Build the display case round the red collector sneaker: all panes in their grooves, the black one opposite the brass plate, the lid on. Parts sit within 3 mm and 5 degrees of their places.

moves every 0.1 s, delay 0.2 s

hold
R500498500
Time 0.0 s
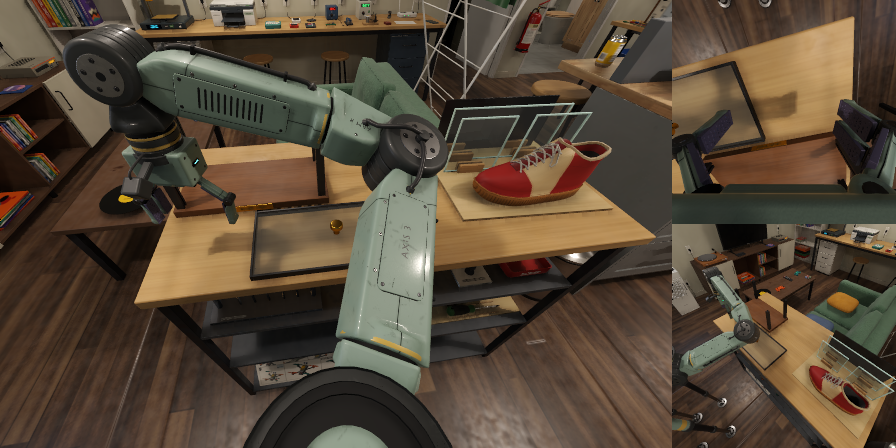C547 R440585334500600500401500510120e525553332 E506547

R500493500e500492500
R500488500e500488500
R500490500e500490500
hold
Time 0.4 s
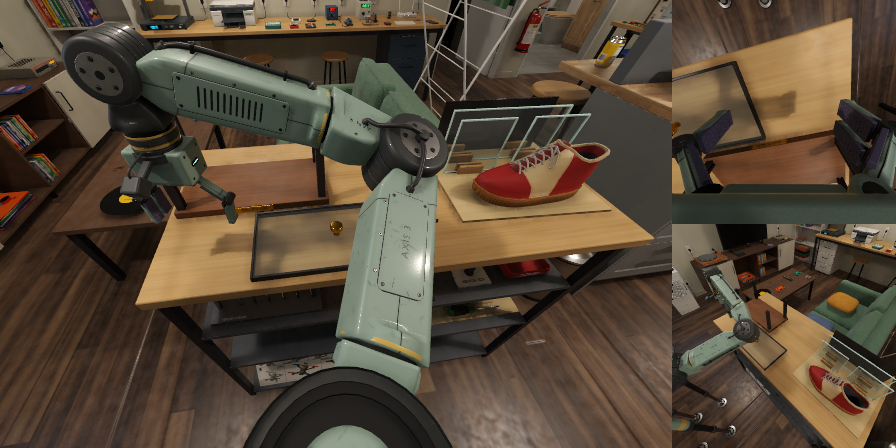C547 R440585334500600500401500510120e525554331 E506547

hold
hold
hold
R500492500e502487496
R500482500e502476492
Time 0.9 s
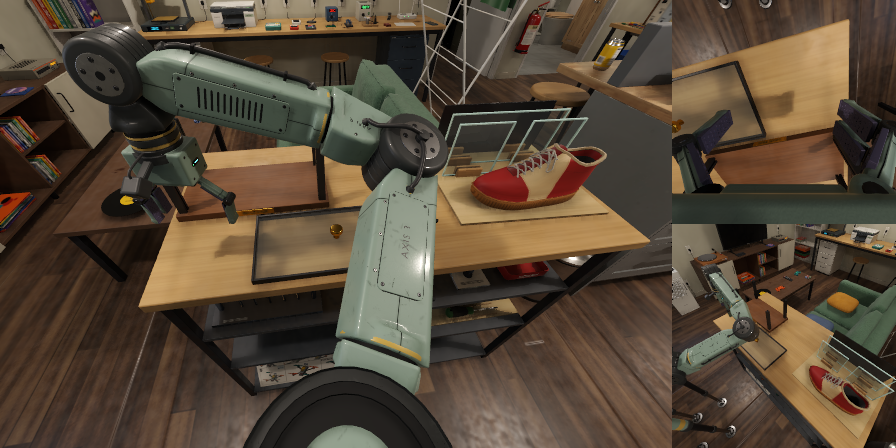C547 R440585335500600500401500510120e525553332 E506547

R500471499e499474491
R500463500e495477492
R500460500
R500463500
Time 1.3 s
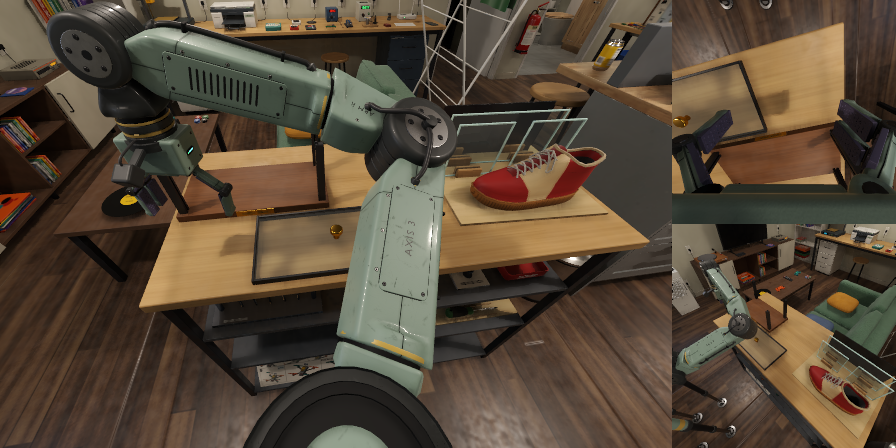C547 R440578334500600500401500511120e526545329 E506547

R500472500
R500482500
R500491500
hold
